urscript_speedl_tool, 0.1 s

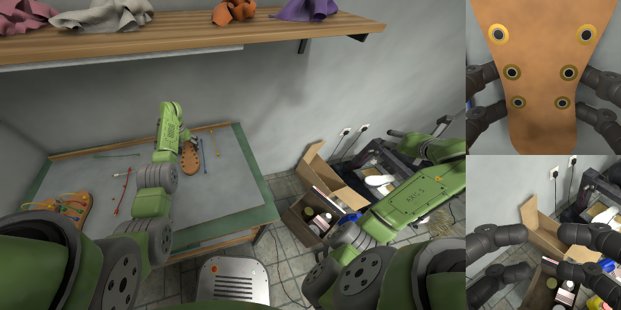R 584 399 375, 39 58 72, 88 0 -47, 22, tips 19 -19 131, 18 19 130, -18 19 131, -18 -19 131. L -246 644 546, 5 100 2, -96 6 -28, 60, tips 18 35 141, 18 -41 146, -18 -38 139, -18 35 139. Base. Camera 675, 0 78 62, 100 0 0

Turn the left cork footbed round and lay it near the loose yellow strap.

speedl(in_tool([0.000, 0.000, 0.000, 0.00, 0.00, 0.00]), a=5) # right
rq_move(211) # right
set_thumb([0.000, 0.000, 0.000]) # right
set_index([0.000, 0.000, 0.000]) # right
set_middle([0.000, 0.000, 0.000]) # right
set_ring([0.000, 0.000, 0.000]) # right
speedl(in_tool([0.050, -0.110, 0.000, 0.14, 0.05, 1.18]), a=5) # left
rq_move(163) # left
set_thumb([0.000, 0.000, 0.000]) # left
set_index([0.000, 0.000, 0.000]) # left
set_middle([0.000, 0.000, 0.000]) # left
set_ring([0.000, 0.000, 0.000]) # left
set_base([0.000, 0.001, 0.01])
